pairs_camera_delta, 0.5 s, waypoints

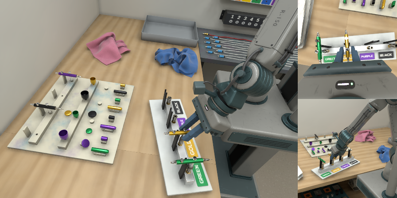R 107 97 549, -55 63 54, -14 -71 69, 24. Base. Camera 1341, 9 -71 -70

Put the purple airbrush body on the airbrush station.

position x=-3 y=-25 z=-18 rotation rx=-0.2 ry=+0.0 rz=-0.1 | base forward=+0 left=+0 turn_left=+0.0
